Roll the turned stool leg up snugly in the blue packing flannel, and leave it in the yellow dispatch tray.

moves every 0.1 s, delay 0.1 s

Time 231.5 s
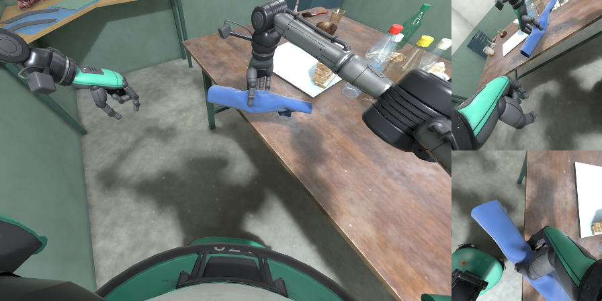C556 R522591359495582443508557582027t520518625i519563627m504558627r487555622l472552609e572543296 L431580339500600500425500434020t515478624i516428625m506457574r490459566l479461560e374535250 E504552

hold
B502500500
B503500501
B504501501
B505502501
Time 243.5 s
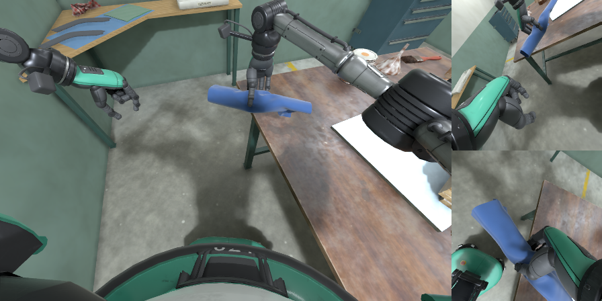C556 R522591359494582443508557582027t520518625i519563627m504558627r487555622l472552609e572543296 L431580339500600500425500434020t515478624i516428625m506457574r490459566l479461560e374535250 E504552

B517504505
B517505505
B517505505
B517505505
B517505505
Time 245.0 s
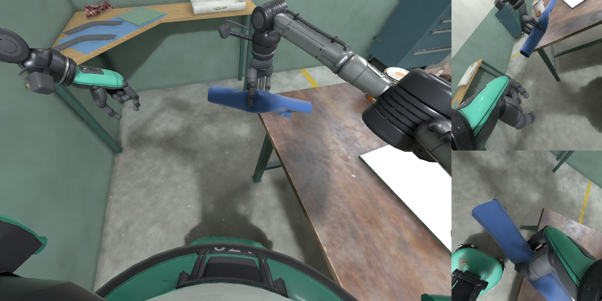C556 R522591359495582443508557582027t520518625i519563627m504558627r487555622l472552609e572543297 L431580339500600500425500434020t515478624i516428625m506457574r490459566l479461560e374535250 E504552

B518505505
B518505506
B518505506
B517504505
B517504505
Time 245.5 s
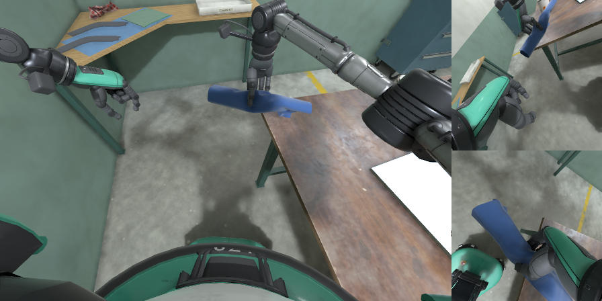C556 R522591359495582443508557582027t520518625i519563627m504558627r487555622l472552609e572543296 L431580339500600500425500434020t515478624i516428625m506457574r490459566l479461560e374535250 E504552

B518505505
B518505505
B517505505
B517505506
B518505505
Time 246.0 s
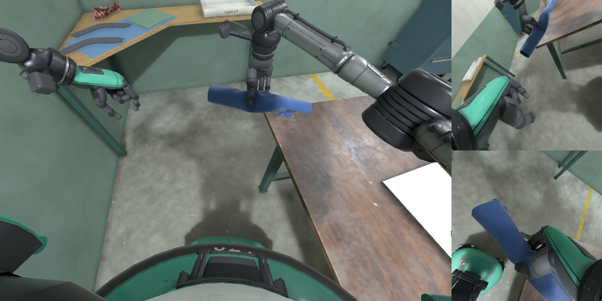C556 R522591359495582443508557582027t520518625i519563627m504558627r487555622l472552609e572543296 L431580339500600500425500434020t515478624i516428625m506457574r490459566l479461560e374535250 E504552

B518505505
B517505505
B517505505
B518505505
B518505506
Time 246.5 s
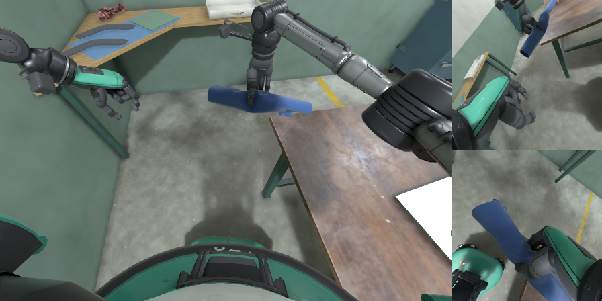C556 R522591359494582443508557582027t520518625i519563627m504558627r487555622l472552609e572543296 L431580339500600500425500434020t515478624i516428625m506457574r490459566l479461560e374535250 E504552

B517504506
B517504505
B517505505
B517505505
B517505505
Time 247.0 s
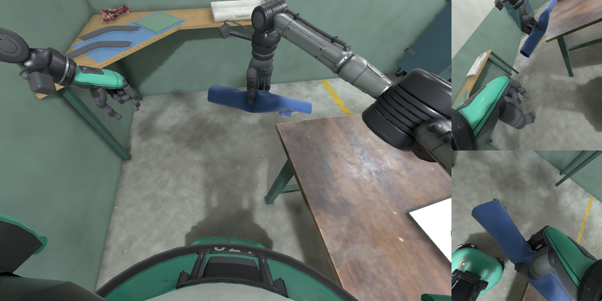C556 R522591359494582443508557582027t520518625i519563627m504558627r487555622l472552609e571543296 L431580339500600500425500434020t515478624i516428625m506457574r490459566l479461560e374535250 E504552

B517505505
B516504505
B516504505
B517505505
B517505505
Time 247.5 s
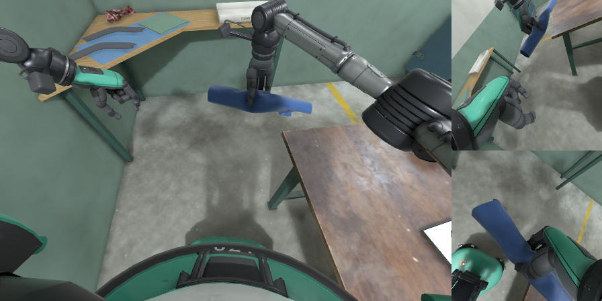C556 R522591359494582443508557582027t520518625i519563627m504558627r487555622l472552609e572543296 L431580339500600500425500434020t515478624i516428625m506457574r490459566l479461560e374535250 E504552

B516504505
B516504505
B516505505
B516505504
B516504504
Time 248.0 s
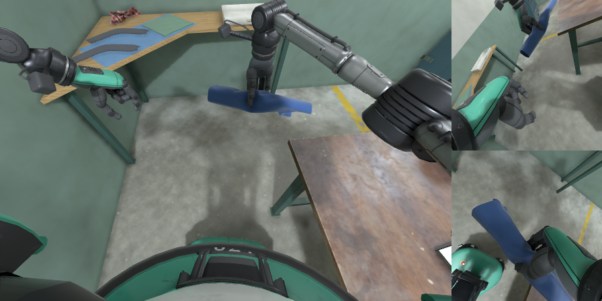C556 R522591359494582443508557582027t520518625i519563627m504558627r487555622l472552609e572543296 L431580339500600500425500434020t515478624i516428625m506457574r490459566l479461560e374535250 E504552

B516504505
B516504505
B516504505
B515504505
B515504504
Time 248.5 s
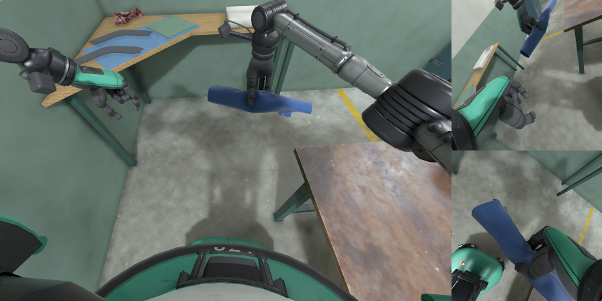C556 R522591359494582443508557582027t520518625i519563627m504558627r487555622l472552609e572543296 L431580339500600500425500434020t515478624i516428625m506457574r490459566l479461560e374535250 E504552

B515504504
B515505505
B515505505
B515504504
B514503504
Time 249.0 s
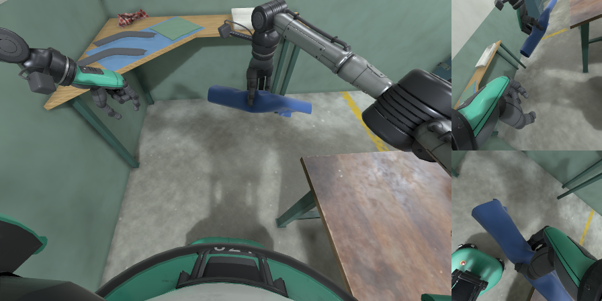C556 R522591359494582443508557582027t520518625i519563627m504558627r487555622l472552609e572543296 L431580339500600500425500434020t515478624i516428625m506457574r490459566l479461560e374535250 E504552

B514504504
B514504504
B514504504
B514504504
B514504504
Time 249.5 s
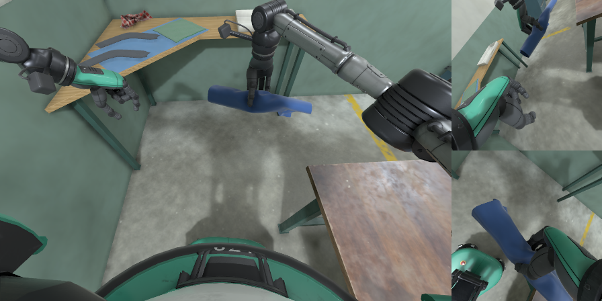C556 R522591359494582443508557582027t520518625i519563627m504558627r487555622l472552609e572543296 L431580339500600500425500434020t515478624i516428625m506457574r490459566l479461560e374535250 E504552

B513503504
B513503504
B513504504
B513504504
B512503504
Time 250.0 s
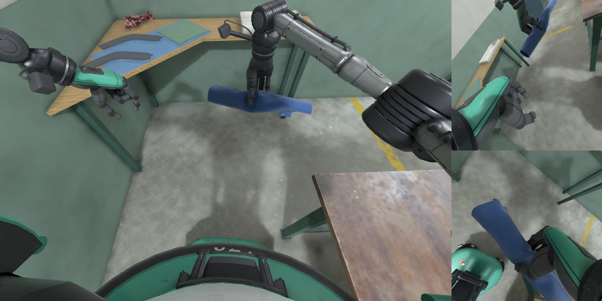C556 R522591359494582443508557582027t520518625i519563627m504558627r487555622l472552609e571543297 L431580339500600500425500434020t515478624i516428625m506457574r490459566l479461560e374535250 E504552

B512503504
B512503504
B512503503
B512503503
B512504504
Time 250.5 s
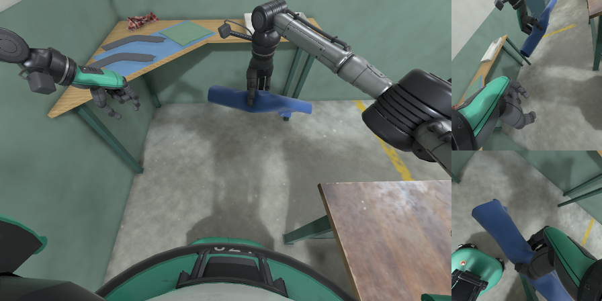C556 R522591359494582443508557582027t520518625i519563627m504558627r487555622l472552609e572543296 L431580339500600500425500434020t515478624i516428625m506457574r490459566l479461560e374535250 E504552

B511504504
B511503503
B511503503
B511503503
B510503503
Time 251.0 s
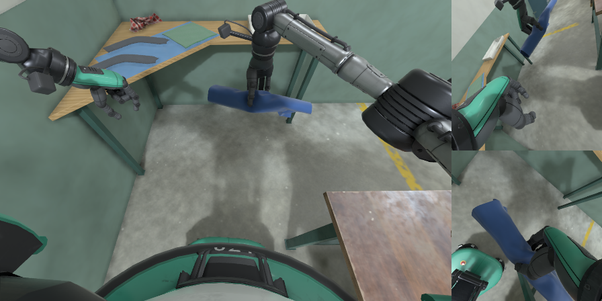C556 R522591359495582443508557582027t520518625i519563627m504558627r487555622l472552609e572543297 L431580339500600500425500434020t515478624i516428625m506457574r490459566l479461560e374535250 E504552

B510502503
B510502503
B510503503
B509503503
B509502503
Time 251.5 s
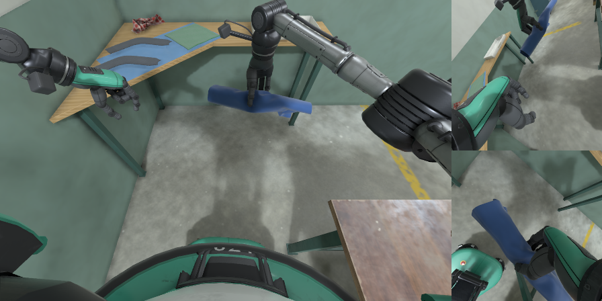C556 R522591359494582443508557582027t520518625i519563627m504558627r487555622l472552609e572543296 L431580339500600500425500434020t515478624i516428625m506457574r490459566l479461560e374535250 E504552

B509502503
B509503502
B508503502
B508502503
B508502503
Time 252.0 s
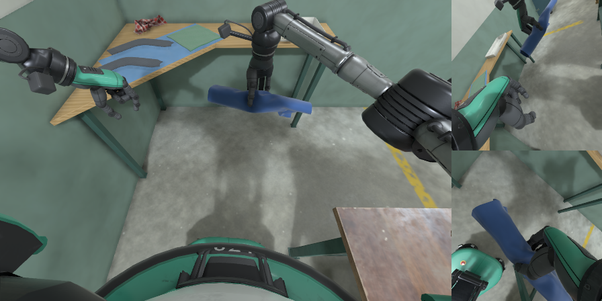C556 R522591359494582443508557582027t520518625i519563627m504558627r487555622l472552609e572543296 L431580339500600500425500434020t515478624i516428625m506457574r490459566l479461560e374535250 E504552

B508502502
B508502502
B507502502
B507502502
B507502502
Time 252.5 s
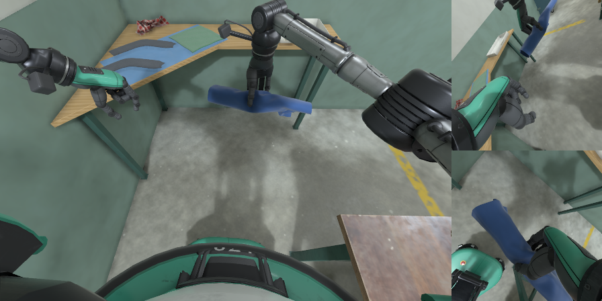C556 R522591359494582443508557582027t520518625i519563627m504558627r487555622l472552609e572543296 L431580339500600500425500434020t515478624i516428625m506457574r490459566l479461560e374535250 E504552

B506502502
B506501502
B506501502
B505502502
B505502501
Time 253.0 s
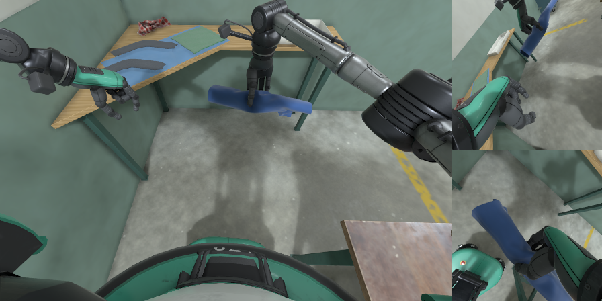C556 R522591359495582443508557582027t520518625i519563627m504558627r487555622l472552609e572543296 L431580339500600500425500434020t515478624i516428625m506457574r490459566l479461560e374535250 E504552

B505501501
B505501501
B504501502
B504501502
B504501501
